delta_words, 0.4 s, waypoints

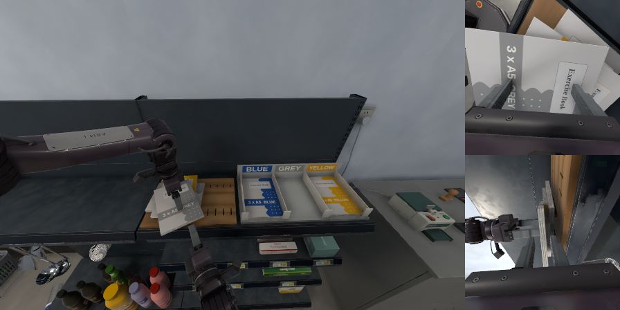R -128 498 269, -46 0 89, 0 100 0, 26. L -219 482 398, 0 100 0, -51 0 86, 100. Base. Camera 1595, 0 58 82, 100 0 0

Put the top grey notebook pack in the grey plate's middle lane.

R right 3 down 1 away 1 L down 4 near 1 tipaway 0 B500500500
